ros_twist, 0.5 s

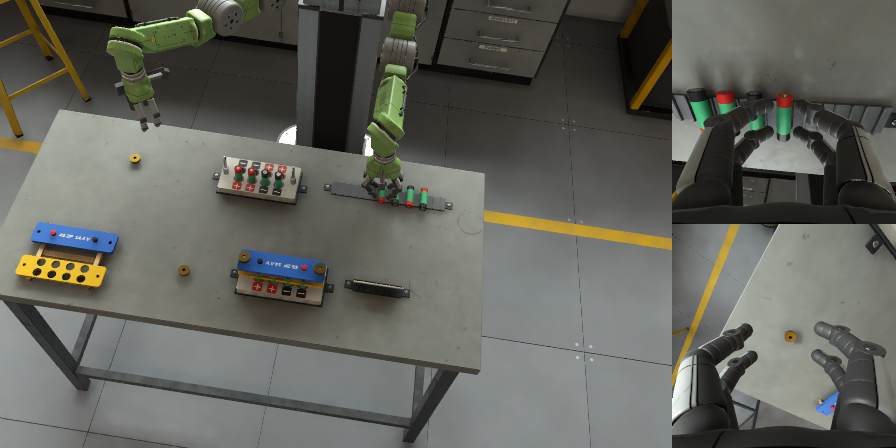R 487 -470 155, 0 0 -100, 79 61 0, 68, tips 18 -42 146, 18 42 147, -18 42 147, -18 -42 147. L 538 207 45, 0 9 -100, 0 -100 -9, 23, tips 18 20 147, 18 -19 146, -18 -20 147, -18 19 146. Base. Camera 1629 131 1548, -54 -2 -84, -14 99 6

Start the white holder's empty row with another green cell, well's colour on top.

right_twist: {linear: {x: 0.000, y: 0.000, z: 0.000}, angular: {x: 0.00, y: 0.00, z: 0.00}}
right_gripper: {position: 0.068}
right_thumb: {thumb_x: 0.000, thumb_y: 0.000, thumb_z: 0.000}
right_index: {index_x: 0.000, index_y: 0.000, index_z: 0.000}
right_middle: {middle_x: 0.000, middle_y: 0.000, middle_z: 0.000}
right_ring: {ring_x: 0.000, ring_y: 0.000, ring_z: 0.000}
left_twist: {linear: {x: 0.000, y: 0.003, z: -0.037}, angular: {x: 0.00, y: 0.00, z: 0.00}}
left_gripper: {position: 0.023}
left_thumb: {thumb_x: 0.000, thumb_y: 0.000, thumb_z: 0.000}
left_index: {index_x: 0.000, index_y: 0.000, index_z: 0.000}
left_middle: {middle_x: 0.000, middle_y: 0.000, middle_z: 0.000}
left_ring: {ring_x: 0.000, ring_y: 0.000, ring_z: 0.000}
cmd_vel: {linear: {x: 0.000, y: 0.000}, angular: {z: 0.000}}
